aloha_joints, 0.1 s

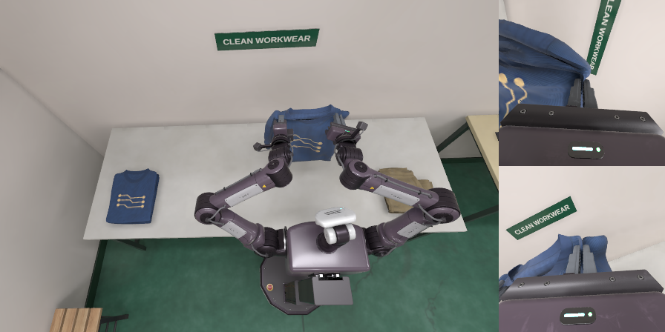R joints 170 21 -105 100 -78 1 7, 492 -61 725, 97 -3 -26, -11 -95 -30, 4. L joints 158 47 -95 110 -77 -6 70, 505 152 705, 96 -9 -26, 27 12 96, 4. Torso joints 757. Base. Camera -111 246 1554, 44 4 -90, -1 -100 -4
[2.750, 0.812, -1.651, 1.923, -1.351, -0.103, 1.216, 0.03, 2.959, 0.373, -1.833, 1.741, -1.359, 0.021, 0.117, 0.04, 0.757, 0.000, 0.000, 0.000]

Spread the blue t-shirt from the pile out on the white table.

[2.751, 0.816, -1.651, 1.926, -1.351, -0.105, 1.216, 0.00, 2.959, 0.370, -1.832, 1.740, -1.360, 0.020, 0.120, 0.00, 0.757, -0.001, -0.014, 0.000]
